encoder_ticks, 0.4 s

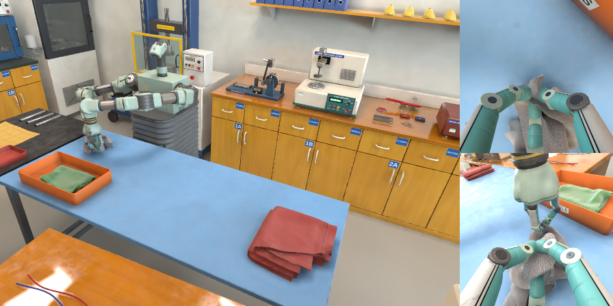R joints 44 66 -39 131 -112 46 -60, 478 -163 152, 53 75 -39, 47 -65 -60, 0, tips 0 -5 147, 5 2 147, -10 7 148. L joints 101 -3 -104 59 -104 100 6, 565 -63 70, 0 0 -100, 91 -40 0, 7, tips 0 8 146, 10 -9 146, -10 -8 146. Torso joints 249. Base. Camera 1616 1232 940, -79 -36 -50, -45 89 5
2552,2797,1603,3535,776,2576,1364,0,0,-5,147,5,2,147,-10,7,148,3193,2009,864,2723,863,3182,2115,7,0,8,146,10,-9,146,-10,-8,146,249,0,0,2048

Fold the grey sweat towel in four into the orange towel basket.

2727,2758,1581,3550,724,2827,1546,50,0,27,121,-32,-18,106,30,-17,107,3241,2009,863,2691,879,3222,2069,37,0,-23,122,-25,14,112,25,14,112,249,0,0,2048
